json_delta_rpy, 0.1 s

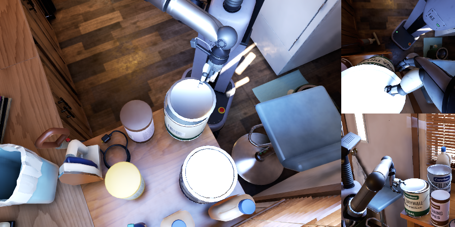R 373 -9 176, 78 -14 -61, -60 10 -79, 54, tips 13 7 104, 20 72 105, 6 73 105, -8 34 56. Camera 816 22 1006, -34 -11 -93, -34 94 1

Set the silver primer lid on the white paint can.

{"arm": {"position": {"x": -0.4, "y": 0.4, "z": 1.2}, "grip": 0.53}}
